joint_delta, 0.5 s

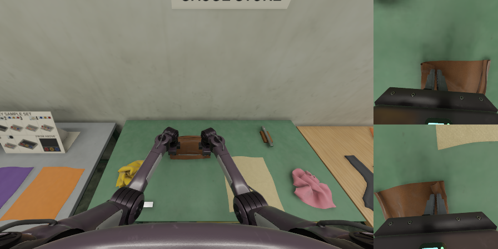R joints 19 -2 -12 65 -15 -84 -62, 535 -118 901, 0 0 -100, -100 2 0, 5. L joints 22 -5 -15 60 -14 -83 -62, 539 84 901, 0 0 -100, 100 -2 0, 5. Torso joints 945. Base. Head 0 49. Camera 135 0 1653, 66 0 -75, 0 -100 0

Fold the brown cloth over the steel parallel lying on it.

R522497504477500502497502 L517497505483498500497502 B500500500 E499499
